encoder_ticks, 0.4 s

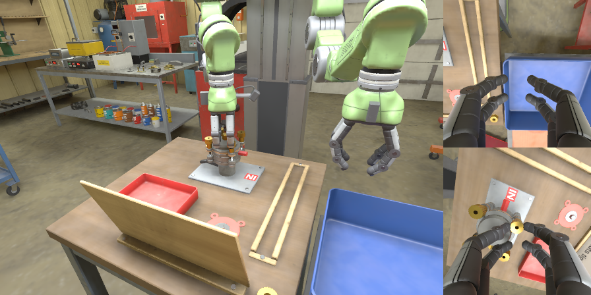R joints -31 -1 48 71 107 163 114, 453 22 957, 0 0 -100, 92 39 0, 19, tips 18 -17 147, 18 18 147, -18 16 147, -18 -16 146. L joints 19 -7 61 64 105 165 -4, 482 337 980, 0 0 -100, 0 100 0, 32, tips 18 24 146, 18 -24 146, -18 -24 146, -18 24 146. Torso joints 769. Base. Camera 975 296 1251, -78 -42 -47, -45 89 -5
1700,2034,2594,2859,3263,3899,3348,19,18,-17,147,18,18,147,-18,16,147,-18,-16,146,2265,1970,2742,2780,3241,3924,1998,32,18,24,146,18,-24,146,-18,-24,146,-18,24,146,769,0,0,2048

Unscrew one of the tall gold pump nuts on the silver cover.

1695,2026,2660,2759,3373,3777,3022,1,18,-1,139,18,-7,136,-18,-7,136,-18,6,136,2265,1977,2721,2795,3238,3927,1995,32,18,24,146,18,-24,146,-18,-24,146,-18,24,146,773,0,0,2048
